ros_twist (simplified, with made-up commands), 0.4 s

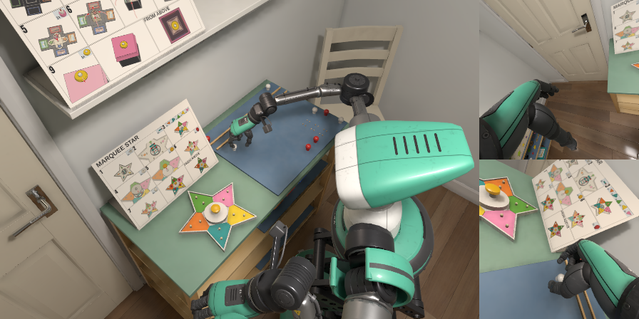R 505 -334 95, 0 0 -100, 94 33 0, 25, tips 15 19 125, 15 74 126, 6 43 74, -10 40 66, -21 39 59. L 381 371 427, 0 0 -100, -99 -16 0, 96, tips 15 12 123, 21 -106 124, 4 -106 125, -13 -107 122, -28 -104 102. Base. Camera 317 569 1158, 13 -61 -78, -98 -20 0

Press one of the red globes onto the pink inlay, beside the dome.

right_twist: {linear: {x: 0.175, y: -0.092, z: -0.001}, angular: {x: 0.01, y: 0.01, z: 0.00}}
right_gripper: {position: 0.025}
right_thumb: {thumb_x: 0.000, thumb_y: 0.000, thumb_z: 0.000}
right_index: {index_x: 0.000, index_y: 0.000, index_z: 0.000}
right_middle: {middle_x: 0.000, middle_y: 0.000, middle_z: 0.000}
right_ring: {ring_x: 0.000, ring_y: 0.000, ring_z: 0.000}
right_little: {little_x: 0.000, little_y: 0.000, little_z: 0.000}
left_twist: {linear: {x: 0.000, y: 0.000, z: 0.000}, angular: {x: 0.00, y: 0.00, z: 0.00}}
left_gripper: {position: 0.096}
left_thumb: {thumb_x: 0.000, thumb_y: 0.000, thumb_z: 0.000}
left_index: {index_x: 0.000, index_y: 0.000, index_z: 0.000}
left_middle: {middle_x: 0.000, middle_y: 0.000, middle_z: 0.000}
left_ring: {ring_x: 0.000, ring_y: 0.000, ring_z: 0.000}
left_little: {little_x: 0.000, little_y: 0.000, little_z: 0.000}
cmd_vel: {linear: {x: 0.000, y: 0.000}, angular: {z: 0.000}}
